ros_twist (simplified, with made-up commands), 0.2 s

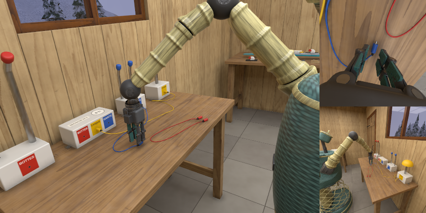R 754 -25 47, 1 0 -100, -99 13 -1, 30. Base. Camera 228 679 548, 45 -81 -38, -89 -46 -8

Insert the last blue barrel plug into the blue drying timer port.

twist: {linear: {x: -0.007, y: 0.011, z: -0.017}, angular: {x: 0.00, y: 0.00, z: 0.00}}
gripper: {position: 0.030}
cmd_vel: {linear: {x: 0.000, y: 0.000}, angular: {z: 0.00}}
